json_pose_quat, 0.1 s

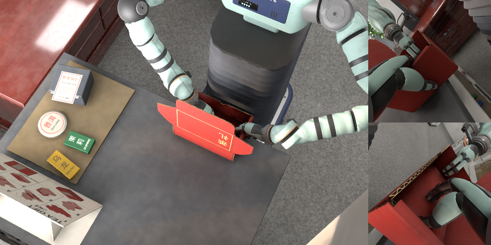R 416 -37 816, 11 0 -99, -1 100 0, 39, tips 13 13 104, 18 63 105, 4 65 105. L 412 127 824, 7 -18 -98, 1 98 -18, 13, tips 12 -39 105, 17 -64 105, 3 -65 104. Base. Camera 1112 246 2420, -37 -19 -91, -45 89 0
{"right": {"position": [0.416, -0.037, 0.816], "rotation": [0.053, -0.005, 0.999, -0.002], "gripper": 0.039, "thumb": [0.013, 0.013, 0.104], "index": [0.018, 0.063, 0.105], "middle": [0.004, 0.065, 0.105]}, "left": {"position": [0.412, 0.127, 0.824], "rotation": [0.034, 0.004, 0.995, -0.091], "gripper": 0.013, "thumb": [0.012, -0.039, 0.105], "index": [0.017, -0.064, 0.105], "middle": [0.003, -0.065, 0.104]}, "base": [0.000, 0.000, 0.000]}

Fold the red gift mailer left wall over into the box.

{"right": {"position": [0.417, -0.039, 0.810], "rotation": [0.053, -0.006, 0.999, -0.008], "gripper": 0.043, "index": [0.018, 0.070, 0.106]}, "left": {"position": [0.412, 0.123, 0.814], "rotation": [0.034, 0.005, 0.995, -0.095], "gripper": 0.000, "thumb": [0.013, -0.050, 0.101], "middle": [0.003, -0.062, 0.104]}}
